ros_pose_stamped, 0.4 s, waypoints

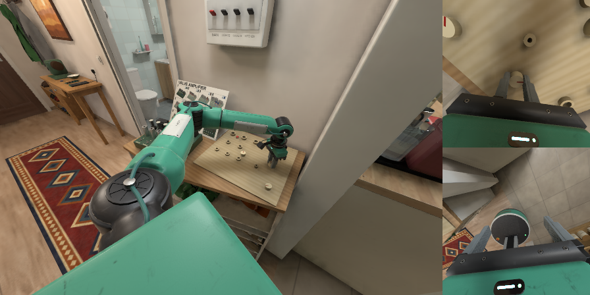R 551 -187 250, 0 0 -100, 0 -100 0, 110. L 618 316 29, 1 0 -100, 45 89 0, 27. Base. Head 52 40. Camera 108 68 562, 47 60 -64, 79 -62 0
right_pose: {position: {x: 0.5511, y: -0.1867, z: 0.2498}, orientation: {x: 1.000, y: 0.000, z: -0.001, w: 0.001}}
right_gripper: {position: 0.1100}
left_pose: {position: {x: 0.6183, y: 0.3164, z: 0.0292}, orientation: {x: 0.233, y: 0.973, z: 0.000, w: 0.003}}
left_gripper: {position: 0.0268}
base: {forward: 0.0000, left: 0.0000, turn_left: 0.000}
head: {pan: 0.906, tilt: 0.697}

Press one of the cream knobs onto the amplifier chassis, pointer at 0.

right_pose: {position: {x: 0.5508, y: -0.1868, z: 0.2500}, orientation: {x: 1.000, y: 0.000, z: -0.001, w: 0.001}}
left_pose: {position: {x: 0.6179, y: 0.3164, z: 0.0761}, orientation: {x: 0.233, y: 0.973, z: 0.001, w: 0.003}}
left_gripper: {position: 0.0000}
